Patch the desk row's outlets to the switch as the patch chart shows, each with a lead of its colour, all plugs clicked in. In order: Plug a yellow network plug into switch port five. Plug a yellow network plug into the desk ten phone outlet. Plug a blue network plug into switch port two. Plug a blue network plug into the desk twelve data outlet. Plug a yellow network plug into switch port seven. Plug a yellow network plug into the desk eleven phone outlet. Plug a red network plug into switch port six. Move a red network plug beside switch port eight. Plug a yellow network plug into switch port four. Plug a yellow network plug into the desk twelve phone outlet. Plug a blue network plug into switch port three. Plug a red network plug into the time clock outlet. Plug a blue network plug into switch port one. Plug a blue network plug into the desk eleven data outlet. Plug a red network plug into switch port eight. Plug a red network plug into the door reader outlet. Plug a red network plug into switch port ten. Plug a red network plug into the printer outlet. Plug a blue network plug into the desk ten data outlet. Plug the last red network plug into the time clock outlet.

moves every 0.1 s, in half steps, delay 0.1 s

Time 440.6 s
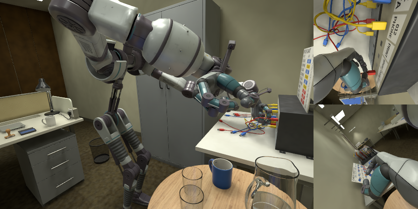C515 R542526322535534413407500463007t524539633i526578635m509554593e452462364 L646584447492511401511401488000t523453633i529432636m509446581e566556571

L515494486t504482490i503520487
L516494484m500499499
L516494484t505482490
hold
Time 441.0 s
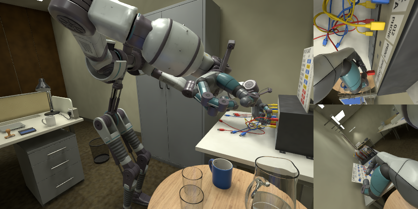C515 R542526323535534413407500463007t524539633i526578635m509554593e452462364 L647584447492511401511401488000t522452632i527432636m509444579e566556571

hold
L507498490
L499500494
L498500496t504488493i503514491m500501503
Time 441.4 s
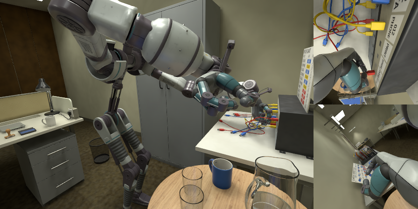C515 R542526322535534413407500463007t524539633i526578635m509554593e451462364 L647584447493511401511401489000t522452633i527432636m509444579e566556572

L498500496t503498498i501502496m500500507
L498500496t502506501i499493499m500501512
Lt502508501i499492499m500501511
Li499492501m500500509
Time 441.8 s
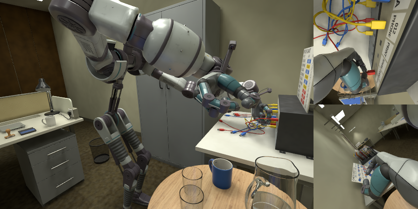C515 R542526322535534413407500463007t524539633i526578635m509554593e452462364 L646584446492510401510401489000t524455632i527429635m509446589e566556572

Lt500503500i499497500m500499505
Lm499499503
Li500501500
hold
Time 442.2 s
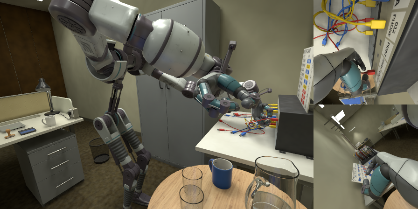C515 R542526322535534413407500463007t524539633i526578635m509554593e452462364 L646584446492511401511401489005t524460633i526424635m508445596e566556572

L500500503t500502500i500499500m500500499
L504500512
L508498523
L505490531m500500499
L499480533
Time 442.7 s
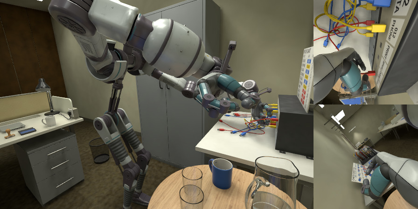C515 R542527322535534413407500463007t524539633i526578635m509554593e452462364 L647584450492511401511401488007t524461633i526423635m508445595e566556575

L485462531m501501498
L476446527502502497500
L465444522508504489500e506484551
L459450520515508481500
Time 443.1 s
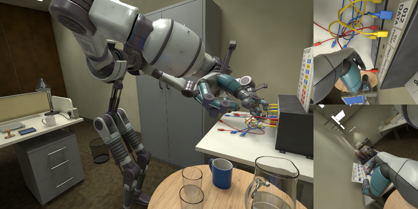C515 R542526322535534413407500463007t524539633i526578635m509554593e452462364 L644575456492512401508401487007t524462633i526423635m509446593e566555585

L459462517523510470500
L462474513530514460500
L463484508534516455500
L465486505532514454500
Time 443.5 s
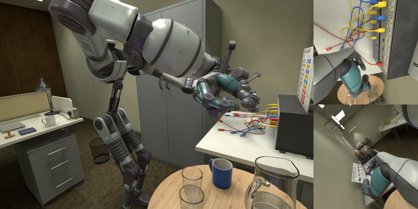C515 R542526322535534413407500463007t524539633i526578635m509554593e452462364 L635569460490533406482407469007t524462633i526423635m509446593e569549593

L466490503530514453500
L464492502530514453500
L464494502529514455500
L464498499528514453500e509478509
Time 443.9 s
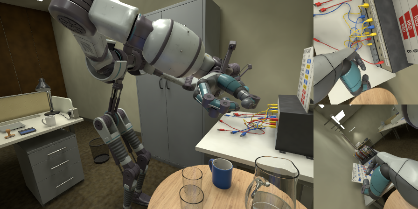C515 R542526322535534413407500463007t524539633i526578635m509554593e452462364 L628568462497557418447429453007t524462633i526423635m509446593e571544596

L464498499527514451500
L463502501527514451500
L458506500526512452500
L458506500523512453500e502496501
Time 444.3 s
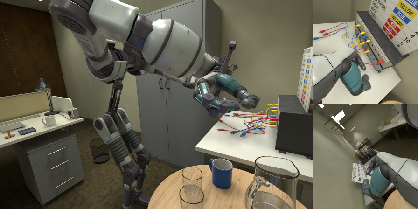C515 R542527322535534413407500463007t524539633i526578635m509554593e452462364 L620568462513571430422464449007t524462633i526423635m509446593e572542597

L458508500520512458500e500496503
L460510501517510465500e499502502
L464510502510506478500e498508499
L471510499505504486500e496508499
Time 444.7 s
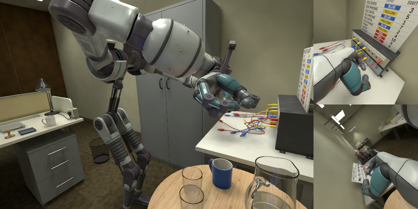C515 R542526322535534413407500463007t524539633i526578635m509554593e452462364 L612570463529574439412496453007t524462633i526423635m509446593e572542597

L484506499
hold
hold
hold
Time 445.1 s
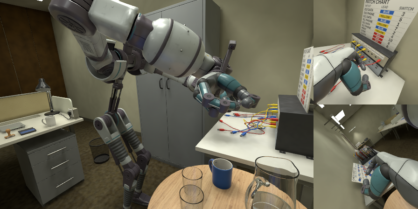C515 R542526322535534413407500463007t524539633i526578635m509554593e452461364 L609571463532573439411501454007t524462633i526423635m509446593e571542597

hold
Le485532497
Le470560494
Le464570489
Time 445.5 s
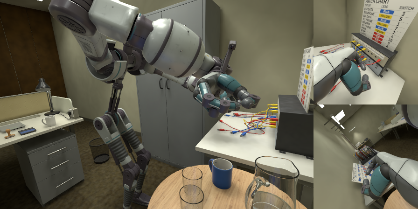C515 R542527322535534413407500463007t524539633i526578635m509554593e452462364 L609571463531573439411500455007t524462633i526423635m509446593e568549597

Le460568487
Le457568485
L500500500e455566481
Le453566477
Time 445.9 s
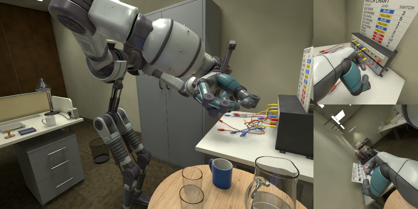C515 R542526322535534413407500463007t524539633i526578635m509554593e452462364 L609570463531573439411500455007t524462633i526423635m509446593e559563593

Le449566475
Le447564471
Le445562467
Le445558464
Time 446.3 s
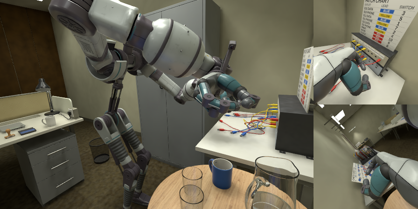C515 R542526322535534413407500463007t524539633i526578635m509554593e452462364 L609571463530574439411500455007t524462633i526423635m509446593e548577587

L500500500e443556460
Le439554458
Le437550454
Le435546450
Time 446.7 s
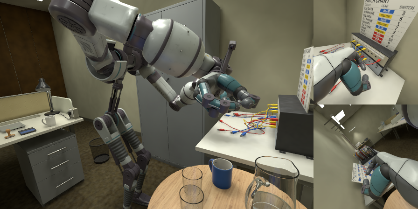C515 R542526322535534413407500463007t524539633i526578635m509554593e452462364 L609570463530573439411500455007t524462633i526423635m509446593e535588579

Le433544446
Le432540443
Le433536439
Le433530436
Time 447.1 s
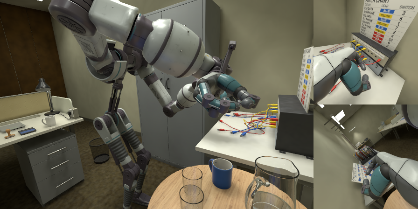C515 R542526322535534413407500463007t524539633i526578635m509554593e452462364 L609570463530573439411500455007t524462633i526423635m509446593e521597566

Le441522444
L500500500
hold
hold
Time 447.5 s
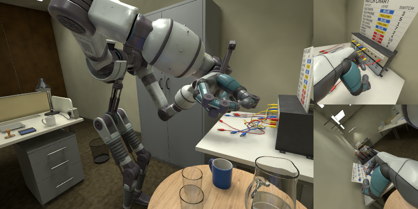C515 R542526322535534413407500463007t524539633i526578635m509554593e452462364 L609571463531573439411500455007t524462633i526423635m509446593e514600560

hold
hold
L504512512500510497500e514498546
L509524528500524497500e531494599
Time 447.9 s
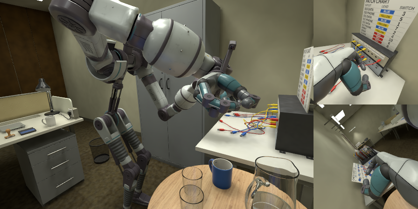C515 R542527322535534413407500463007t524539633i526578635m509554593e452462364 L609572464530573439410501457007t524462633i526423635m509446593e515600563

L514534539498540499500e533488628
L517534541496552499500e530480635
L518534537494558498500e535468634
L518530530494560498500
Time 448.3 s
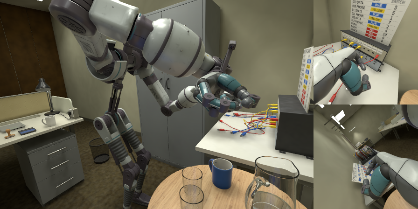C515 R542526322535534413407500463007t524539633i526578635m509554593e452462364 L612579471508572431400502491007t524462633i526423635m509446593e522595590

L521528527493560500500
L523528526493560500500
L523530526492558501500e550446562
L523528523492556501500e547454530
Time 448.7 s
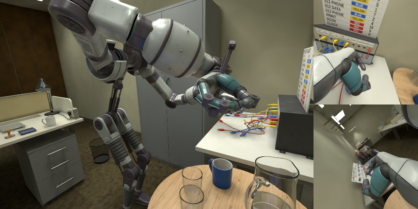C515 R542526322535534413407500463007t524539633i526578635m509554593e452462364 L614586476477570432406502534007t524462633i526423635m509446593e534583609

L523528519492556501500e550458506
L526530518493558503500e554464479
L525536517495560504500e553472452
L526538516495558504500e555472431
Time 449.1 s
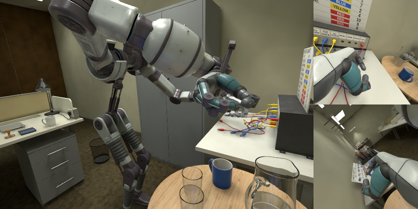C515 R542527322535534413407500463007t524539633i526578635m509554593e452462364 L618594481449566445429503570007t524462633i526423635m509446593e545576605

L527546517494554501500
L528560519496548502500
L524572522499530502500
L522574520
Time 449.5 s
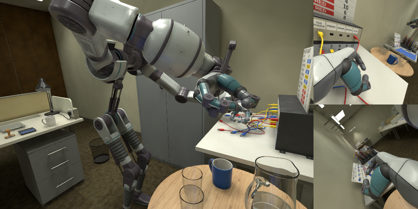C515 R542527322535534413407500463007t524539633i526578635m509554593e452462364 L623606486433564462455506589007t524462633i526423635m509446593e554570589

L513566516
L507548507m499499500
L503528502
hold
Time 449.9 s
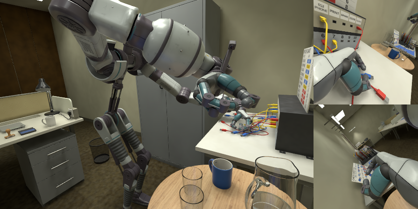C515 R542526322535534413407500463007t524539633i526578635m509554593e452462364 L625617488433564463456505590007t524462633i526423635m508445593e555571585

Lm500500501
hold
L498502499499502502500
L494506488497520500500
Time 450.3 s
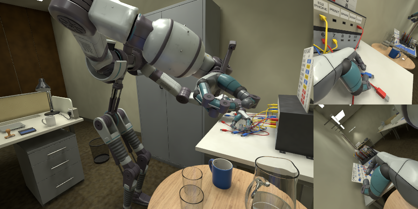C515 R542526322535534413407500463007t524539633i526578635m509554593e452462364 L625617488432564463456505590007t524462633i526423635m508445593e555570584

L486510478493538500500
L486508478493532500500
L485508490t500499500i500501500
L488506499t500495500i500504500
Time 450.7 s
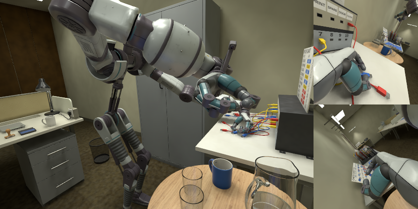C515 R542527321535534413407500463007t524539633i526578635m509554593e452462364 L621619485426562474474509596007t524461633i526423635m508446593e560565572

L493504503i500505500
Li501505500
Lt500497500i501505500
L494502491t500502500i500501500
